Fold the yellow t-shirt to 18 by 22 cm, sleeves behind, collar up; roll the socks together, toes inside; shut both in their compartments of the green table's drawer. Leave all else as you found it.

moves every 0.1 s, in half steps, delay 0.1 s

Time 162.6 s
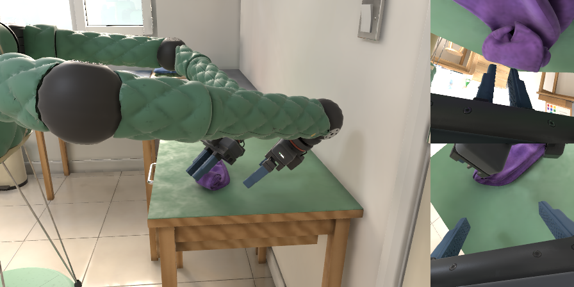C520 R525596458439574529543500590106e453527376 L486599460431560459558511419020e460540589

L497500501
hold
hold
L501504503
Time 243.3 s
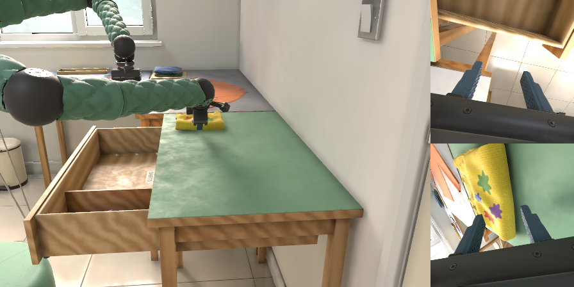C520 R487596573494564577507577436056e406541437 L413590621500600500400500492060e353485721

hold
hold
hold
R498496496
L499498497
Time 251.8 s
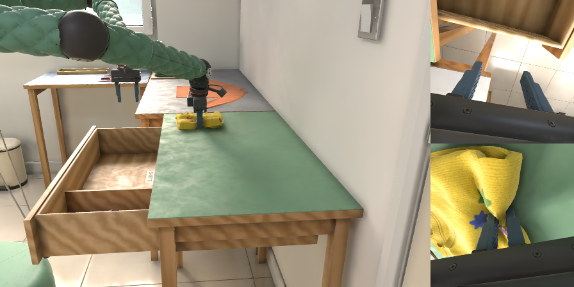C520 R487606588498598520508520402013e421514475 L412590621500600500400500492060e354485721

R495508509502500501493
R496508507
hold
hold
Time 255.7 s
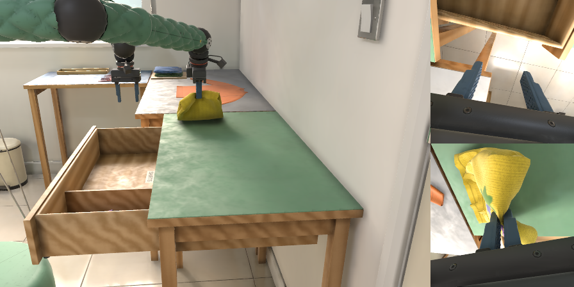C520 R486577595497596527508527404007e421501473 L412590621500600500400500492060e354485721

R497452510
R497452510
R498452508
R496452507
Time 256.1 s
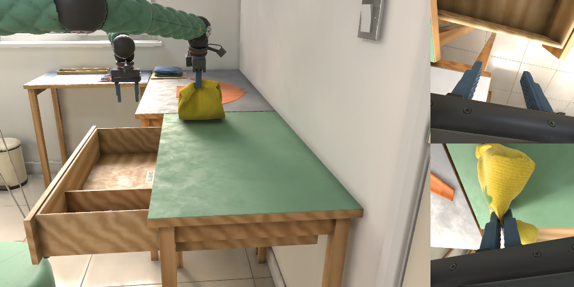C520 R486568597497596527508527404007e421497474 L412590621500600500400500492060e354485721

R494452506e500488519
R492450505e500484519
R494450503e500484519
R492458502
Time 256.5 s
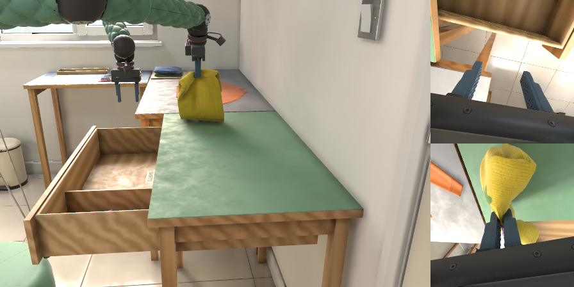C520 R485559599498596527508527404007e421492475 L412590621500600500400500492060e354485721

R491460499
R486464496
R482466494
R475470492
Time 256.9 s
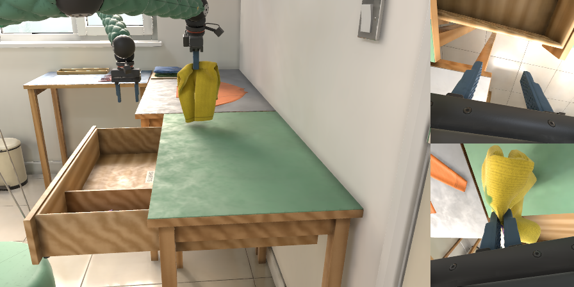C520 R483552599497596527508527404007e420488474 L412590621500600500400500492060e354485721

R468472488
R462476486e497492489
R460482485e497492489
R454490484
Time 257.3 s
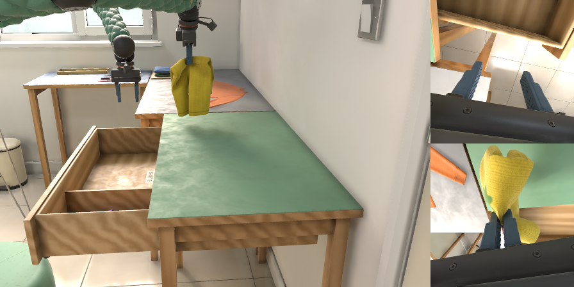C520 R475547597498596527508527404007e419483468 L412590621500600500400500492060e354485721

R449496484
R443496482
R432496481e495500474
R425498477e492494470
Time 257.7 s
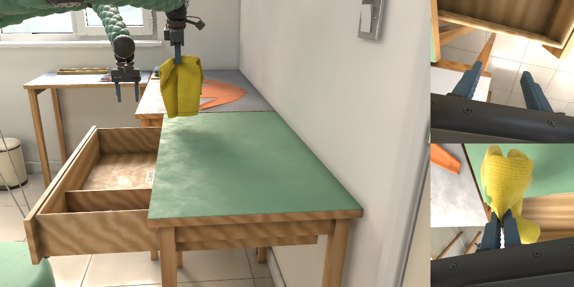C520 R466547594498596527508527404007e418482463 L413590621500600500400500492060e354485721

R421498476500500500500
R422500475
R419498475
R418500474e491496472
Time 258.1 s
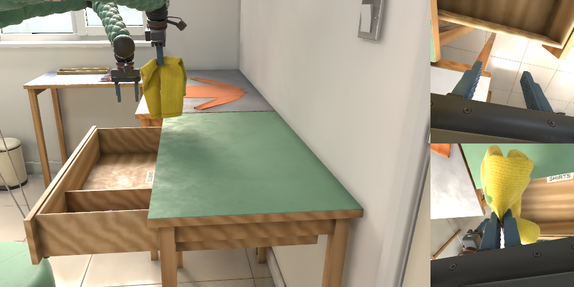C520 R450547590498596527508527404007e415480455 L412590621500600500400500492060e354485721

R421500476
R424500478
R428500481
R437500481
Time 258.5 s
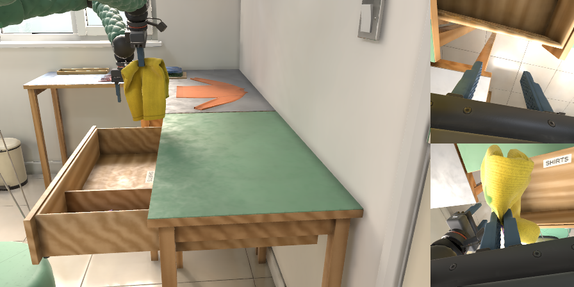C520 R434548585498596527508527404007e413477448 L412590621500600500400500492060e354485721

R447502483e497502489
R453508486e498502492
R457514486
R460524485
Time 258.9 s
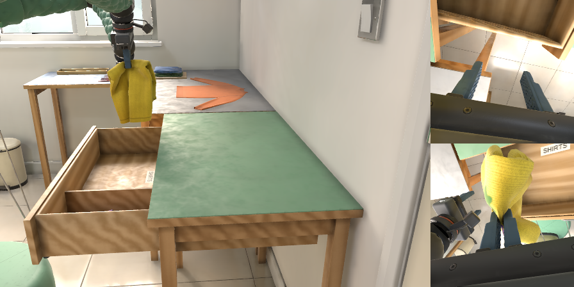C520 R422550582498596527508527404007e411476443 L412590621500600500400500492060e354485721

R465530489
R471536490
R478536494
R484542495e508526507
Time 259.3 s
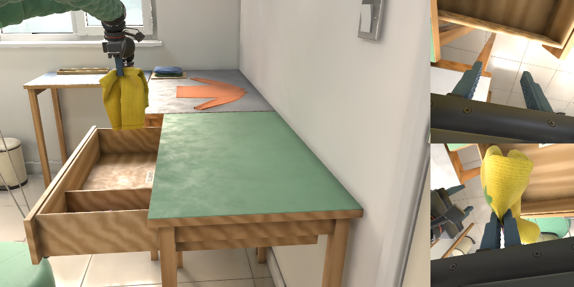C520 R417557580498596527508527404007e411480442 L412590621500600500400500492060e354485721

R490546497
R493548496
R495552497
R495546497
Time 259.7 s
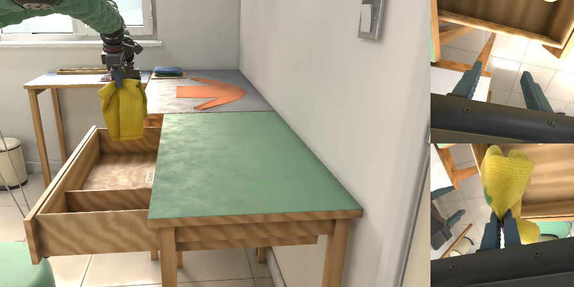C520 R415567580498596527508527404007e412484442 L412590621500600500400500492060e354485721

R497534498
R497520498e505514508
hold
hold
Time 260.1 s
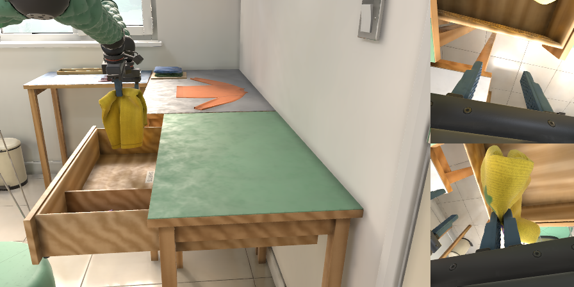C520 R415574580498596527508527404007e413488443 L413590621500600500400500492060e354485721

hold
hold
hold
hold
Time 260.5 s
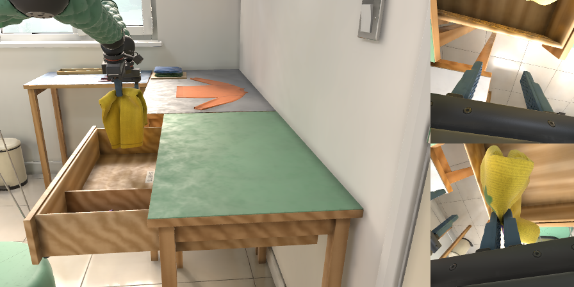C520 R415573580498596527508527404007e413488443 L412590621500600500400500492060e354485721

hold
hold
hold
hold
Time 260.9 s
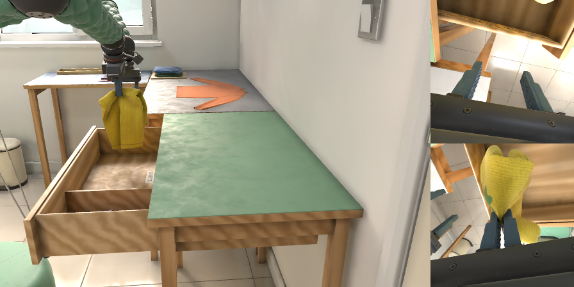C520 R415573580498596527508527404007e413488443 L412590621500600500400500492060e354485721

hold
hold
hold
hold
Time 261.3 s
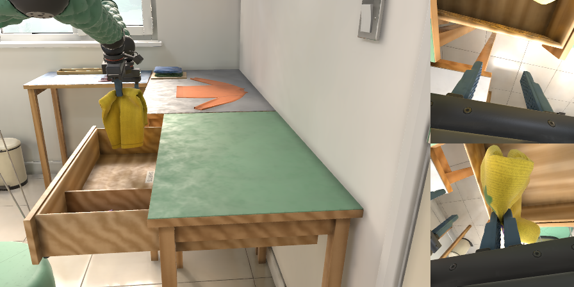C520 R415573580498596527508527404007e413488443 L412590621500600500400500492060e354485721

hold
hold
hold
hold
R497508501
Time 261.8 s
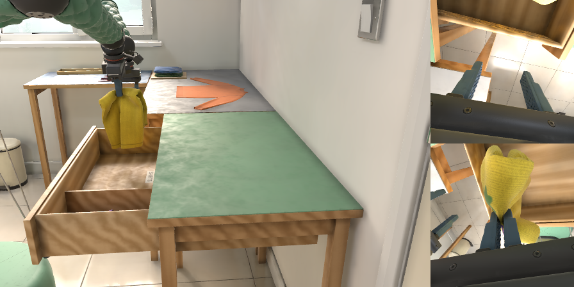C520 R415573580498596527508527404007e413488443 L412590621500600500400500492060e354485721

R497520505
R498534508
R497538510
R498540508
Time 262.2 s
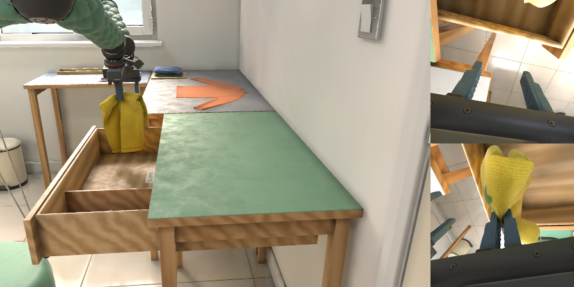C520 R415579582498596527508527404007e414490445 L412590621500600500400500492060e354485721

R497536505
R498530499e505522508
R498528492503500499500e501520498
R498524487
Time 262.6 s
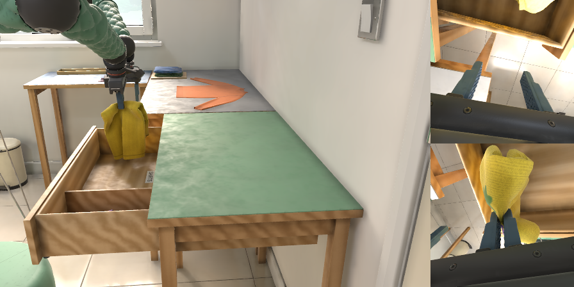C520 R415587583498596527508527404007e415495447 L413590621500600500400500492060e354485721

R499524483504500500500
R500522481504500500500
R499524478504500500500
R501526475
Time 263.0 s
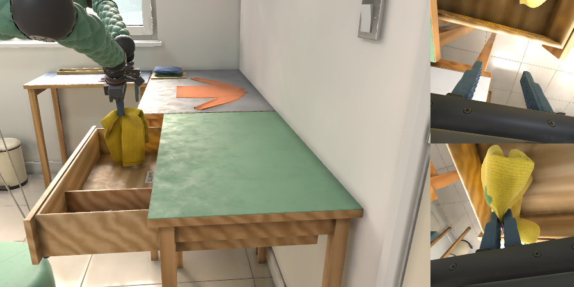C520 R415592579497595530508530405007e414499444 L412590621500600500400500492060e354485721

R500528472504500500500
R501528468
R502528466504500500500
R503528464e488522470
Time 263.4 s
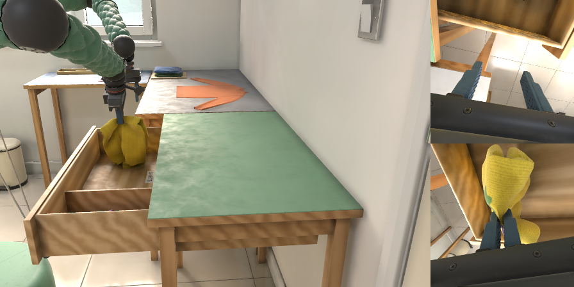C520 R416599573497595532508533406007e411505436 L412590621500600500400500492060e354485721

R501528463503500499500e488522474
R501528463503500499500e488518474
R500530465504500500500
R502530466
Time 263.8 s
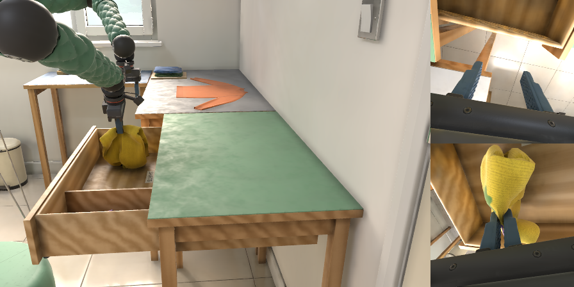C520 R416605567497594534508534406007e409507431 L412590621500600500400500492060e354485721

R501530463503500499500
R501528463503500499500
R502526466
R500522472503500499500
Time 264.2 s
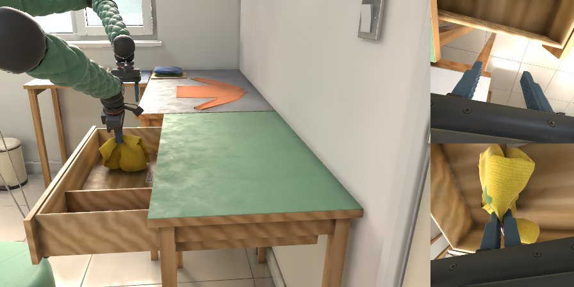C520 R417612559497593536508536407007e405511424 L412590621500600500400500492060e354485721

R500518477
hold
R499502495
R498498499
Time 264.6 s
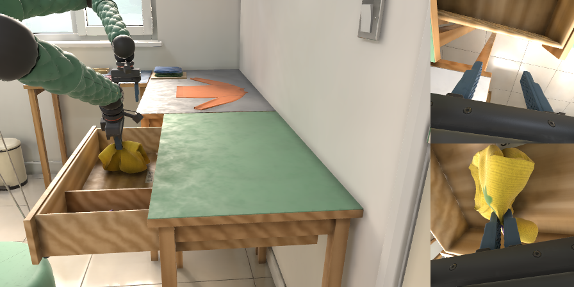C520 R417615556497593537508537407007e403514420 L412590621500600500400500492060e354485721

hold
hold
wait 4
R499496490502500501500
R500496481e494496490
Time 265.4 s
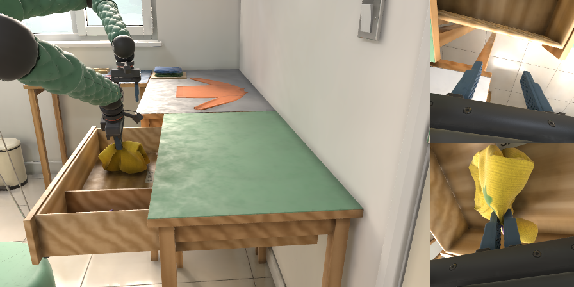C520 R417615555497593537508537408007e403514420 L412590621500600500400500492060e354485721

R500498472
R501498468503500499500
R502498466
R502498466
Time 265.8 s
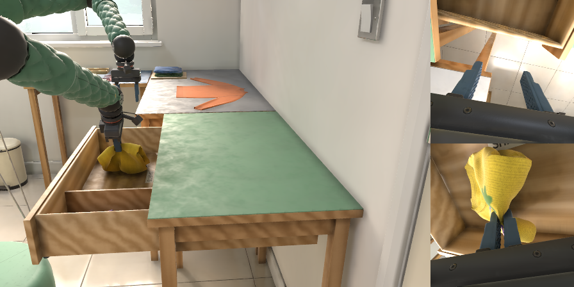C520 R418615550497592538508538408007e400513416 L412590621500600500400500492060e354485721

R501498468502500501500
R501502468
R502506466
R500510465e487504483
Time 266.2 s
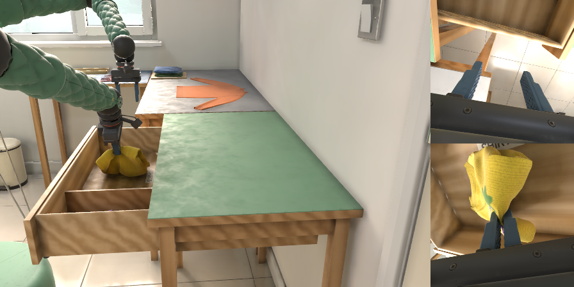C520 R418616544497592539508539408007e396513410 L412590621500600500400500492060e354485721

R502512466503500499500e485506482
R499512469e485510482
R499510474e489506487
R500506481e496504495
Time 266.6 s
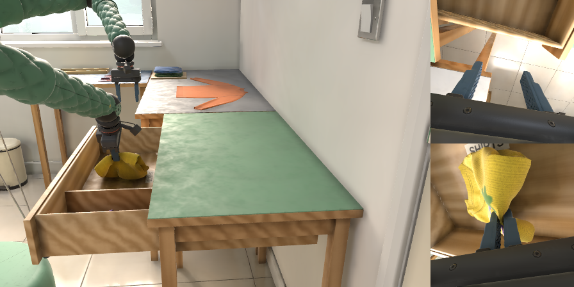C520 R419619536497592540508540409007e391514404 L412590621500600500400500492060e354485721

R500502488e498506499
hold
R498498499
hold
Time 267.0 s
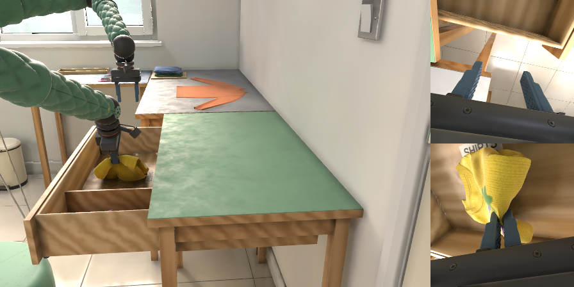C520 R419620535497592540508540409007e391514403 L412590621500600500400500492060e354485721

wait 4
R499498502
hold
hold
hold
R497504494
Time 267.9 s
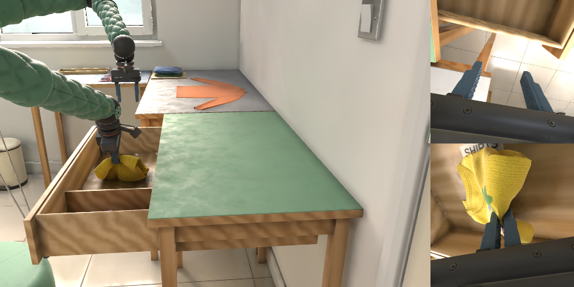C520 R419620535497592540508540409007e391514403 L412590621500600500400500492060e354485721

R498512487
R500518481498500499500
R501522479496500500500
R501524479496500500500
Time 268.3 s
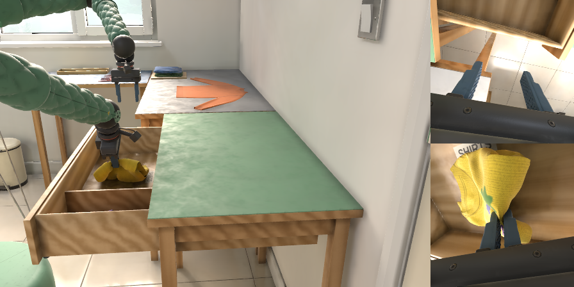C520 R419623533497592539508539408007e390516402 L412590621500600500400500492060e354485721

R501526482496500500500
R499524483496500500500
R498524485496500500500e508504510
R499522486494500499500e511504513
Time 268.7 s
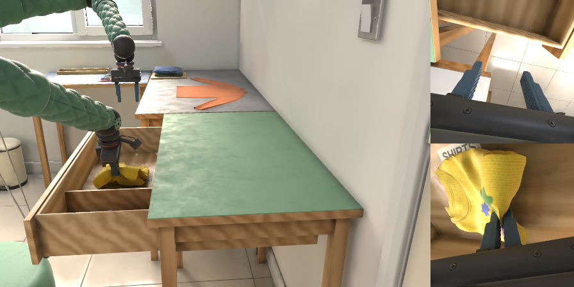C520 R419629529497593536508536407007e390518402 L412590621500600500400500492060e354485721

R501522487494500499500
R499524486494500499500
R499524486494500499500
R500522488491500499500
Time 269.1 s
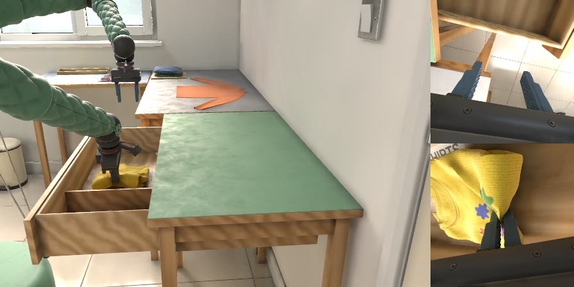C520 R420634526497595532508532406007e390518403 L412590621500600500400500492060e354485721

R499522490491500499500
R498520492492500498500
R500516493494500499500
R499508495
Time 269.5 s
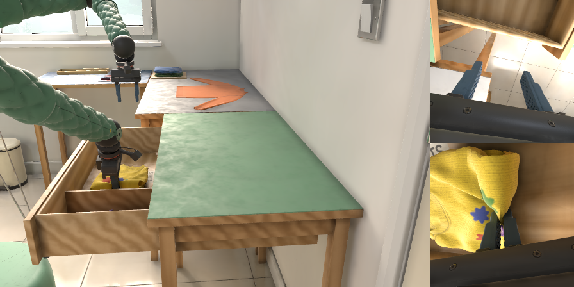C520 R420639524498596526508526404007e392520406 L412590621500600500400500492060e354485721

hold
hold
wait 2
R499500495498500499506
R501502491496500500519
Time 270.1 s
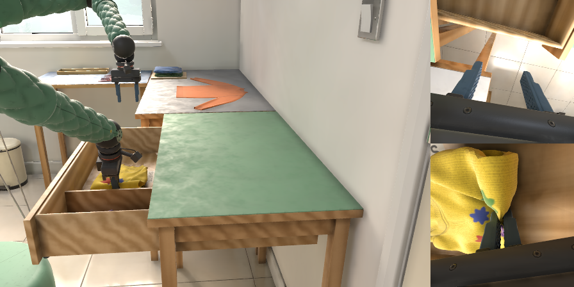C520 R420640524498597526508526404007e392521406 L412590621500600500400500492060e354485721

R500502488496500500500e508496510
R498502487494500499513
R499500486491500499500
R501498487491500499511
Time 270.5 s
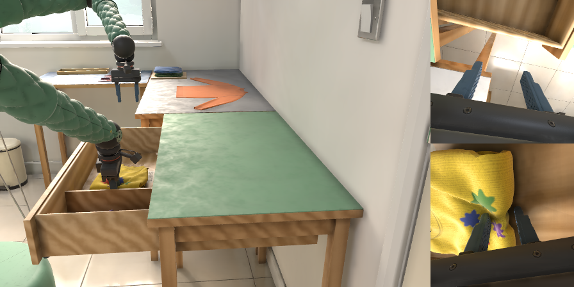C520 R420641521498598521508521403036e393519406 L412590621500600500400500492060e354485721

R502498485489500498500
R499498483489500498511
R498498487489500498500
R498498487491500499508
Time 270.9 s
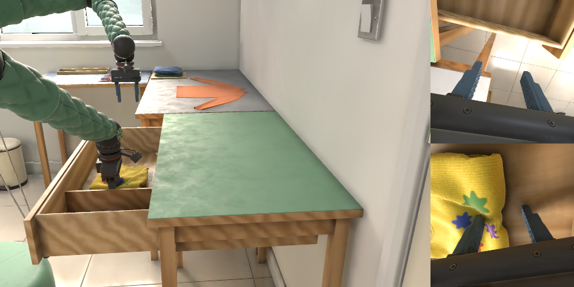C520 R421641518499599515508515401058e393518407 L412590621500600500400500492060e354485721

R498492492
R500482493
R499470495503500499500
R499460495507500500500e490482485
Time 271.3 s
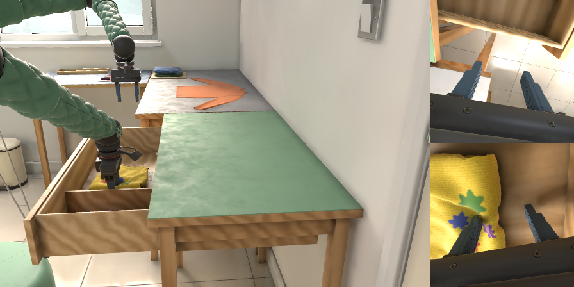C520 R421639517499599512508512401066e394517407 L412590621500600500400500492060e354485721

R499450495511500502500e484478476
R500442493515500502500e474480466
R500438493518500501500e469484463
R499440495518500501500e469484463
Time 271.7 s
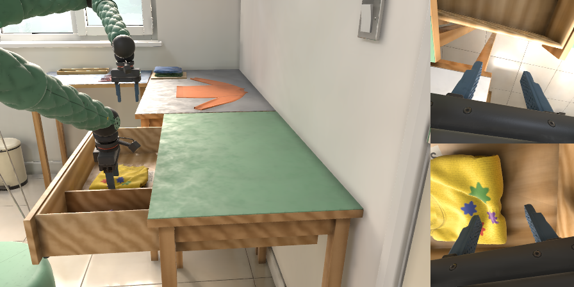C520 R421628516499598520508520402066e389512401 L412590621500600500400500492060e354485721

R498448496515500502500
R499458497512500503500
R498476499
R500490500503500499500
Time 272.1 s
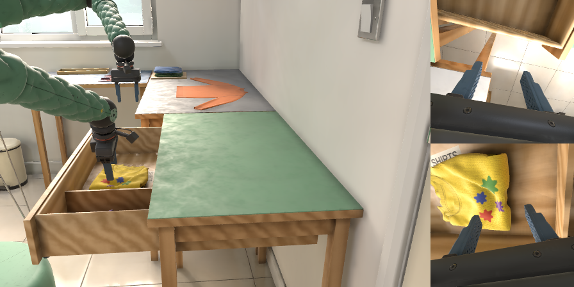C520 R421618515497595530508531405066e382509393 L412590620500600500400500492060e354485721

R497498501
hold
L499498497
L497500489498508499500
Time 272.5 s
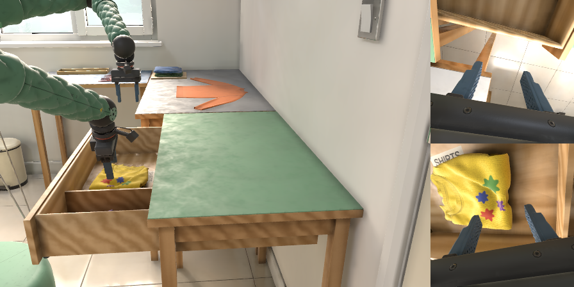C520 R421618515498595531508531405066e382509393 L413590620500600500400500492060e354485721

L497502477498516499497
L496502467498524499500
L497504459498528499500
L497506454498532499500e545498466
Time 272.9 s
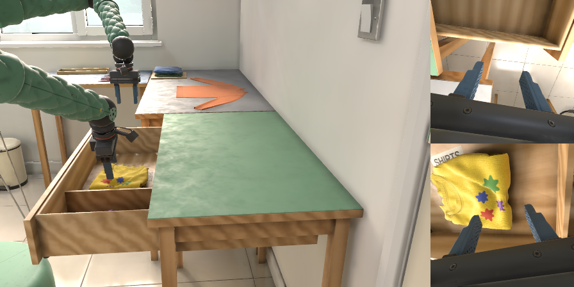C520 R421618515498595531508531405066e382509393 L412591615501600499400501505057e357486719

L496506451499536497500
L496506449499538497500
R498498499 L495510446499538497496
L496510449497538498500
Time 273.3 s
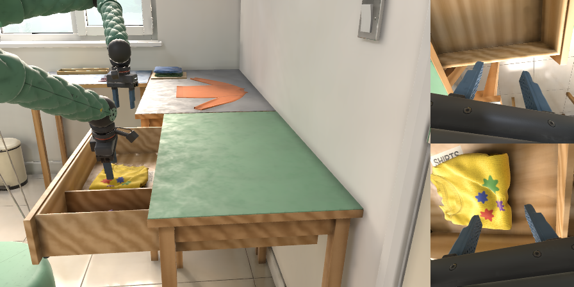C520 R421619515498595531508531405066e382508393 L412593605501600498405502530053e365485713

L494510452497538498500e540504463
L493512456498536499500
L494512459499534497500
L493518461498534499500
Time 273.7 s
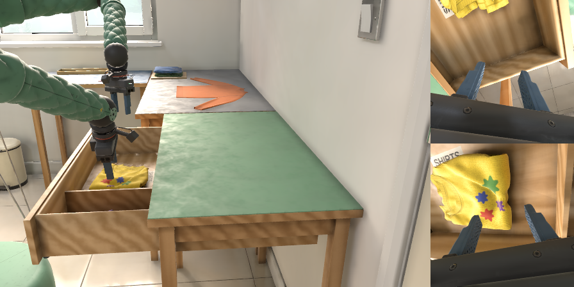C520 R421618515498595531508531405066e382508393 L411596595502600497416503554053e373486705

L492520463498534499496
L491524464497534498500
L490528466498536496495
L492532467499536497500e533520464
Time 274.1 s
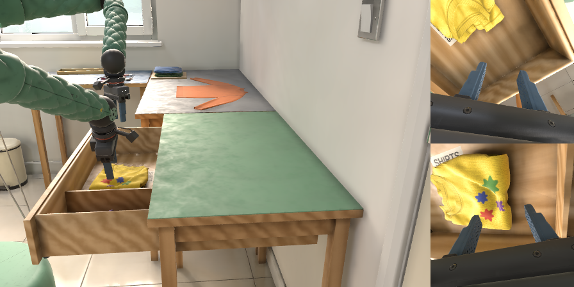C520 R421619515498595531508531405066e382508393 L410602586502600495435505576048e380490698

L490536466498536499500e534516462
L491538469498536499500e530526465
L489538472498536496497e526524471
L490540478498532496500e524530472
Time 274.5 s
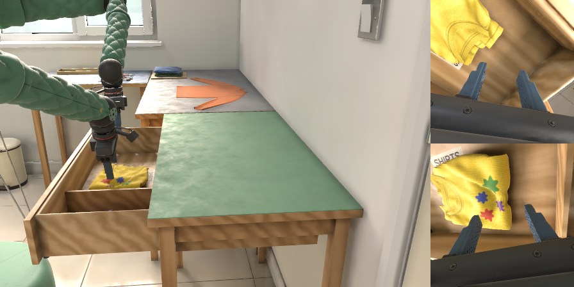C520 R421619515498595531508531405066e381509393 L408610580501600493457507590045e386493691

L492538479498530499500e525524470
L491538483498528499500
L492536486498526499500
L493540489498524499500
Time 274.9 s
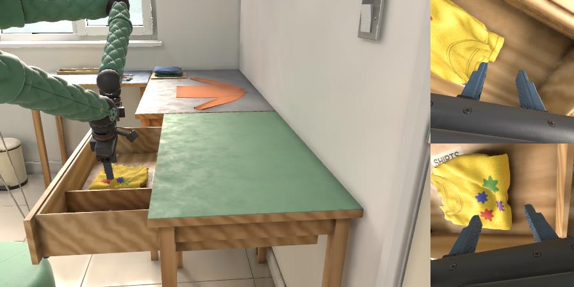C520 R421619515498595531508531405066e382509393 L407617576501600492474508596045e389496687

L493544491499524497497
L492546493499522497500
L492542493498520499500e507546488
L494538494498518499500e504546493
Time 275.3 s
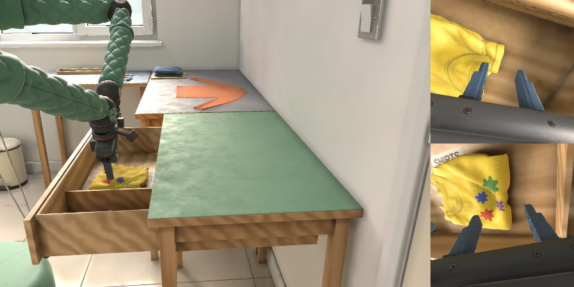C520 R421618515498595531508531405066e382509393 L405628573500600491492508599042e392504683

L497528498498514499500
L497516498
hold
L497498501
